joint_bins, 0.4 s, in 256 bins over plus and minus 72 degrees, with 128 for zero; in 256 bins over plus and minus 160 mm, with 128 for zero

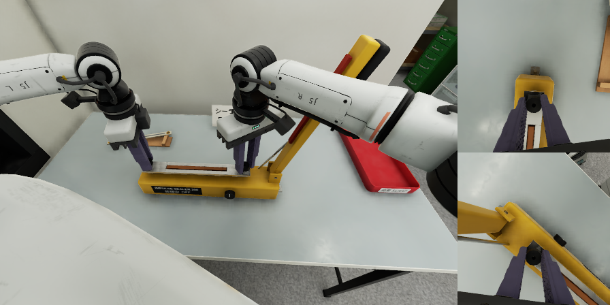R joints 91 -18 -93 57 -88 87 -165, 439 155 112, 1 0 -100, -86 51 -1, 25. L joints -14 89 12 126 -92 90 165, 324 391 112, 0 0 -100, 78 63 1, 24. Torso joints 316. Base. Head 29 48. Camera 139 38 522, 58 32 -75, 48 -88 0

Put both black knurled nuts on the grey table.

131 133 130 140 130 130 143 0 132 118 136 123 126 143 111 0 128 128 128 128 128 128
